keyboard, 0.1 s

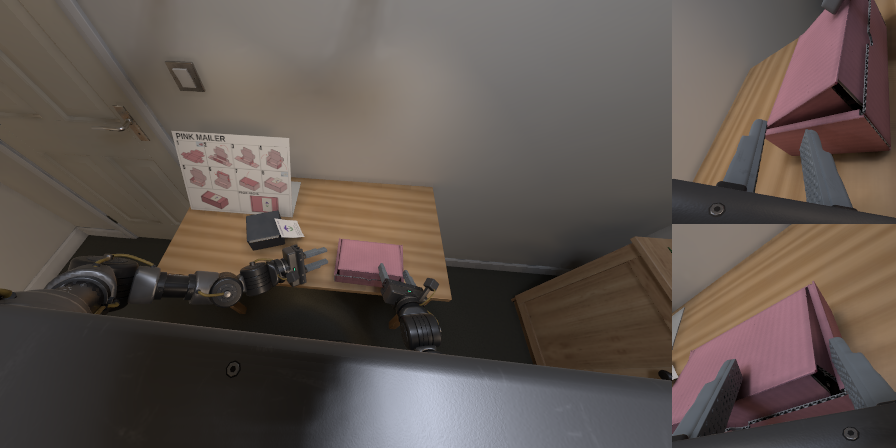R 177 684 271, -7 47 88, 93 35 -11, 75. L -41 675 318, 85 27 45, 6 80 -60, 30. Base. Head 6 57. Camera 1559, 0 84 54, 100 0 0

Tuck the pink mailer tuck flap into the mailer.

R> a1 f1 l2 L> a3 r1 s1 k2 q2 l1
